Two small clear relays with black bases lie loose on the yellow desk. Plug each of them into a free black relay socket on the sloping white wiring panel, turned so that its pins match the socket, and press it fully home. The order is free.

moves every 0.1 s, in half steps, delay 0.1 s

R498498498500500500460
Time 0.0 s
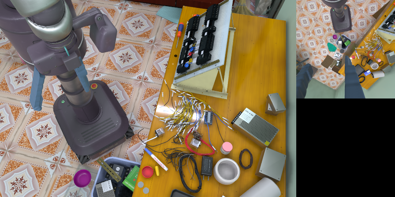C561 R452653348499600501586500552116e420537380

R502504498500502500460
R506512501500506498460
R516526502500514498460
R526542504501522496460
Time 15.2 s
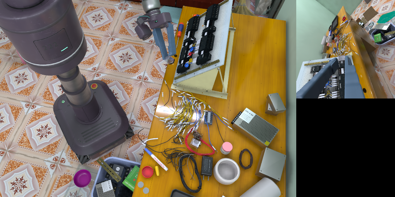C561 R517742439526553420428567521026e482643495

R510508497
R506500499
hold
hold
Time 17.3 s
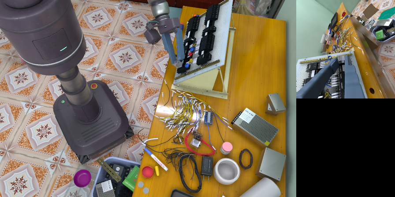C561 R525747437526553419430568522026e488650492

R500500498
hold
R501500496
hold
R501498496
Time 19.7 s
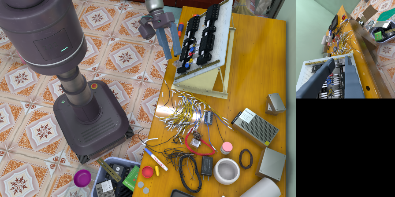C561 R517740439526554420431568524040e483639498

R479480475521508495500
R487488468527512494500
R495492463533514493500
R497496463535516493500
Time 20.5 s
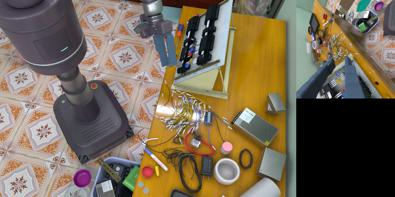C561 R514737424521581446446556563040e484616480

R503494452533520493500
R502496448531520494500
R504496444529522494500
R508496443525524492500
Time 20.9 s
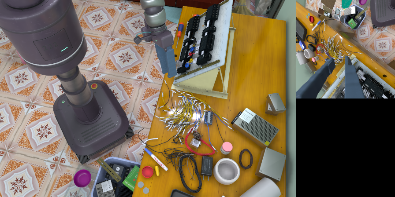C561 R515736413517591462460541582040e489609458

R509498439524526491500
R510500433522528491500
R510500429520528489500
R513500427516530486500
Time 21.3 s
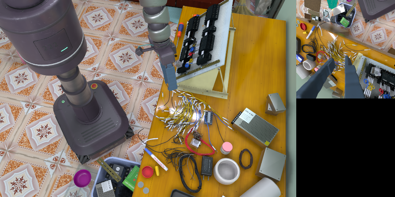C561 R517737400517595474481529594040e492605432

R515502427510530485500
R517504426507530483500
R521502426505528479500
R522502432503526476500
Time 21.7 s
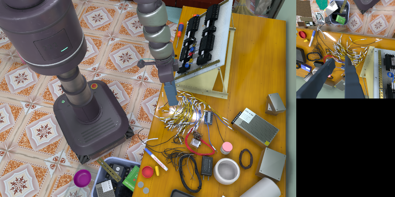C561 R520738386521595476503523597040e491606419

R516504444502522476500
R515506454499518478500
R513504469501512480500e453532489
R507502483500508486500e469524491
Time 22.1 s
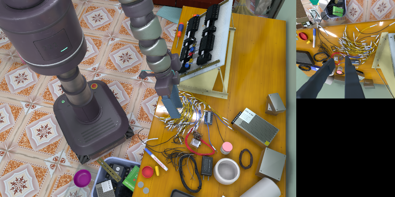C561 R525739373532591473523520595040e481614411

R506500485500504488500e481516491
R506500487500504488500e487516492
R505500481500506488500e491512491
R505498481499506490500
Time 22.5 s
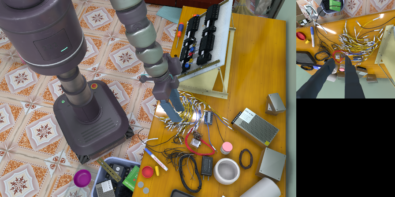C561 R526740370539588472529518594040e478617409

R507498477500508488500
R513498464501512478500e506516471
R517502450500514470500e507530453
R516506448501514466500
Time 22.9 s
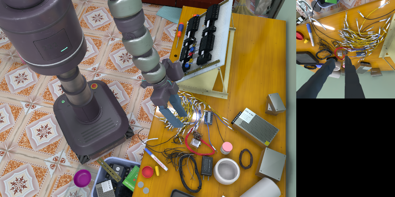C561 R530741362549582469538512592040e479620401

R515508454501514466500
R518512460501512468500
R519522464500510474500
R516532476501506482500
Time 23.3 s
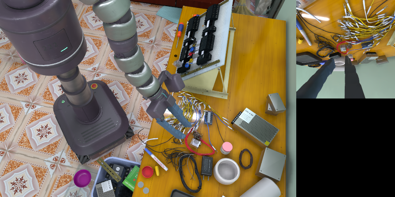C561 R534745353562570464548502588040e475632390

R512534486499502490500
R507528493
R504518499
hold
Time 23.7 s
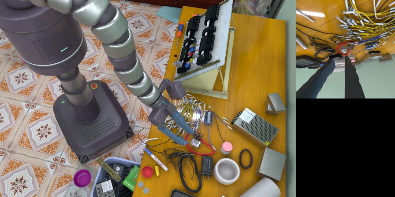C561 R537751351564567464549500587040e473640385

hold
hold
hold
R496506497500502498500
R494516497
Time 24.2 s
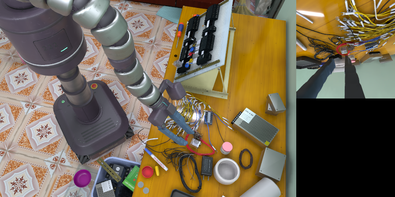C561 R537751351565567464549500587040e473641384

R492526497500502500500
R493530495500504500500
R497530493
R501524496
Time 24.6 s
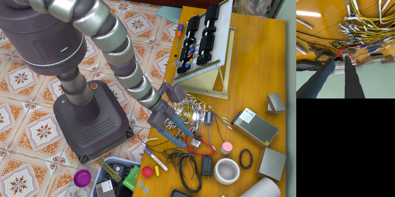C561 R536757350564567462551500586040e472648382

R505514493
R512504488
R516498484
R518494485
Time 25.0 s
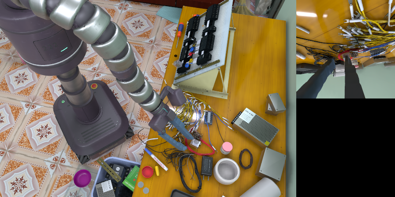C561 R538761348564567462551500586040e472651380

R516496484
R514498486
R512498488
R511496492
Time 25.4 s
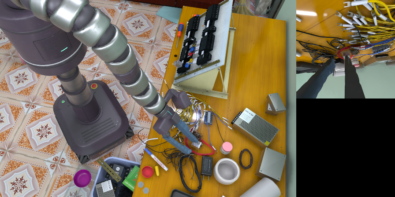C561 R542760345564567462551500586040e473651378

R508492497
R505490507
R506490513
R510492518
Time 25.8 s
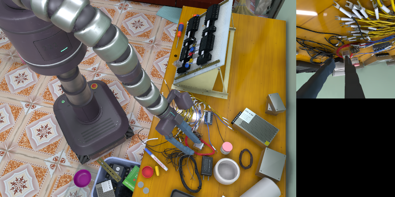C561 R544759345564567462551500586040e474651380

R510494516
R506496511
hold
hold
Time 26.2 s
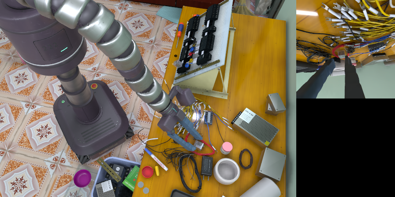C561 R546759348564567462551500586040e476650382

hold
R490496497500498500500
R481496495500496500500
R475500492500494500500
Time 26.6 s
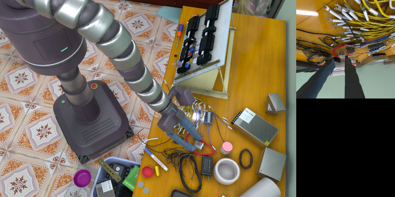C561 R544758348564567463550500587040e474650381

R475506492500494500500
R485512492
R499512494
R509508491
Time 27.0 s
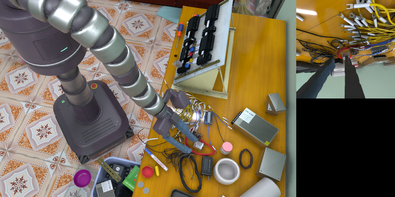C561 R541761346565567465548500588040e471652377

R514502488
R514498488
R511496492
R508494499
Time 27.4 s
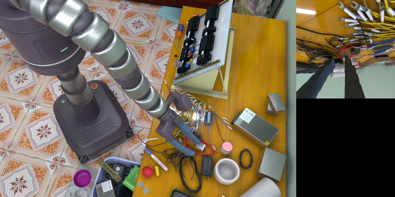C561 R545761344565567465548500588040e472654376

R505490505
R506488513
R507492519
R507496519500498500500
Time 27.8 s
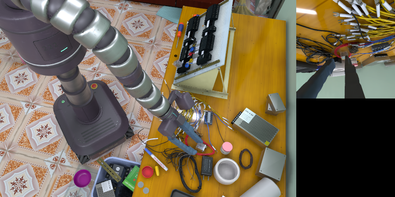C561 R547760346565567465548500588040e474652378

R504498513
R501498506
hold
hold
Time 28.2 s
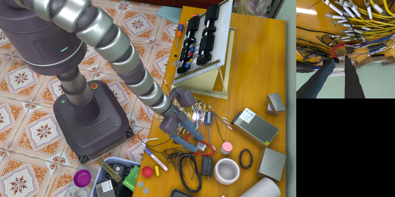C561 R547760348566567465547500588040e475652380

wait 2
R498500500
R500504500
R502506500500498500500
R505506497
R507506495
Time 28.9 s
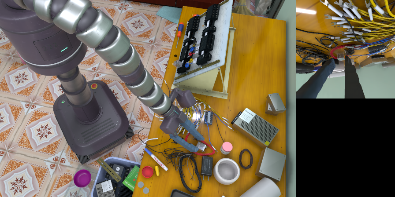C561 R548762348566567466546500589040e474654379

R507502495
R505498497
hold
R498496498
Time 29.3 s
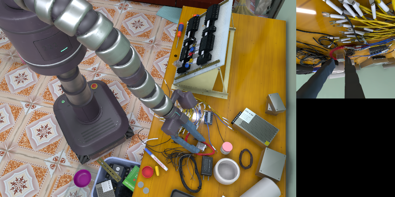C561 R549763347566567466546500589040e475655379

hold
hold
R500498500500500498460
hold
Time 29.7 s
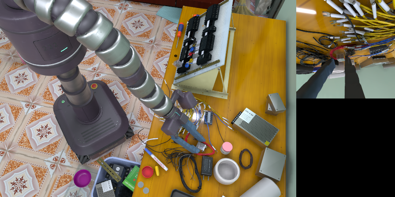C561 R549762347566567466546500589040e474655379

R498498500500500500500
hold
hold
hold
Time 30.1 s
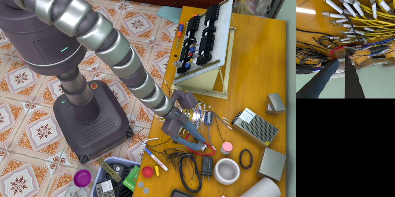C561 R549763347566567466546500589026e474655379

R498496500
R498492500
R498486500
R498474500
R497460504
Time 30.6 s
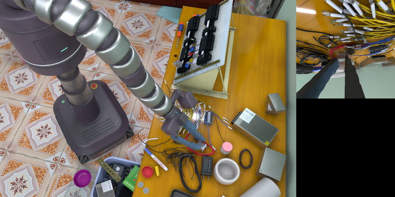C561 R549761347566567466546500589026e474654379

R489450517495496505500
R479450533493492509500
R473450547486492514500
R462460565483488520500
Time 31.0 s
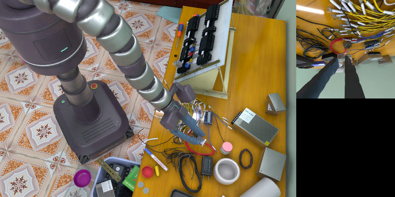C561 R546751352565568466543505590026e479639387

R459462575479486521500
R456468576476486523500
R456472580474486525500e530464638
R458474579474486525500e522472643
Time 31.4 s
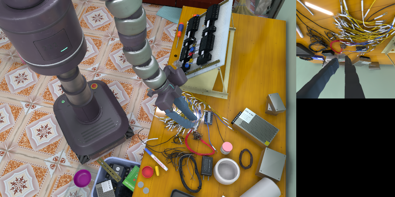C561 R537743367558572462530525592026e485628411

R462476577476486523500
R462480577476486523500
R467478574476486523500
R465480576476484525500
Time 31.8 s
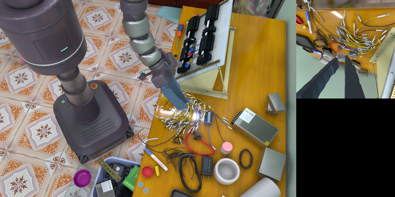C561 R530739381553573456516542589026e487625432

R465484576476486525500
R471486577474486525500
R475488575476486525500
R475490573476484525500
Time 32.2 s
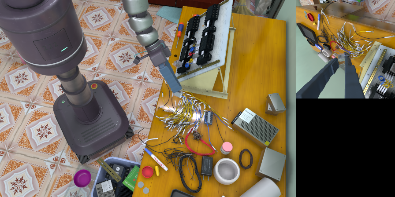C561 R524735399545572447495561579026e485622464

R477492573476484523500
R477496571478486523500
R480496570478486523500
R484496566476484523500
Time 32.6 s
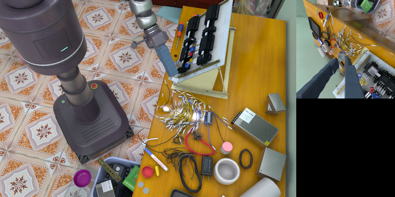C561 R519733415540570440475571566026e485622481

R488500567476484523500
R490502565476484523500
R493500564476484523500
R496502566478482523500
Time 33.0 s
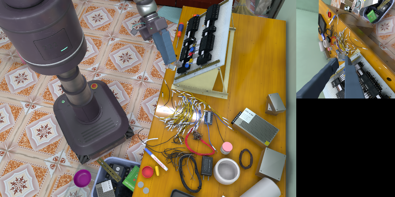C561 R517733430535565433456575549026e484625495

R499504563479484521500
R499508563477484521500
R505510559479484519500
R508514554481484519500
